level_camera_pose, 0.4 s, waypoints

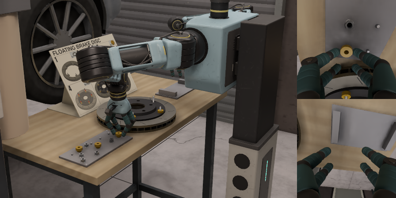R 144 577 1940, 9 99 -4, 40 0 92, 59, tips 19 -37 131, 19 38 131, -19 37 131, -19 -37 131. L -102 667 1479, 4 99 10, -91 0 41, 23, tips 19 19 131, 19 -20 131, -19 -19 131, -19 19 131. Base. Camera 1546, 0 35 94, 100 0 0
R536644735509599496540500592059t500500500i500500500m500500500r500500500 L474667620504599510409500541023t500500500i500500500m500500500r500500500 B500500500

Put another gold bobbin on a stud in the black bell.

R536644735509599496540500592058 L476660622504599510409500541002t500477490i500532484m500533484r500467484
